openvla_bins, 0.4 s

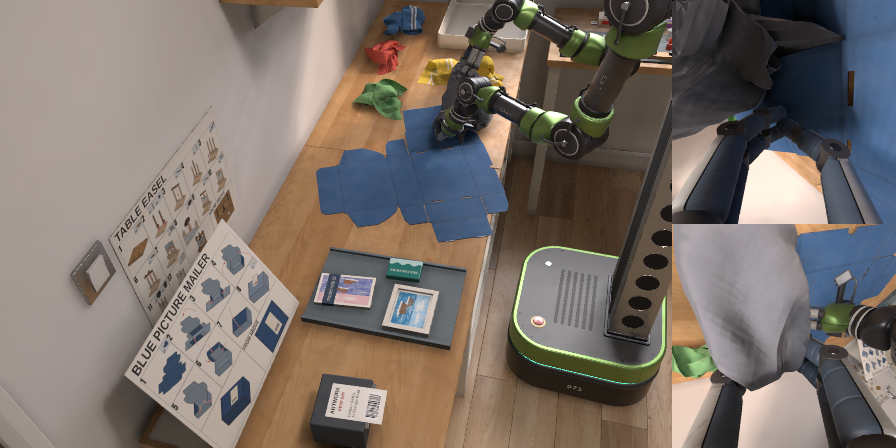R 382 -450 1891, -39 86 33, 14 41 -90, 0, tips 0 -8 145, 12 2 146, -12 3 148. L 316 -296 1946, -21 2 98, -27 96 -8, 0, tips 0 1 143, 12 -6 148, -12 -4 147. Base. Camera 1221, -10 -71 -70

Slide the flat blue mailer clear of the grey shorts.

128 128 128 128 128 128 0 128 128 128 128 128 128 128 128 128 129 135 144 128 128 128 0 128 128 127 128 128 128 128 128 128 128 128 128
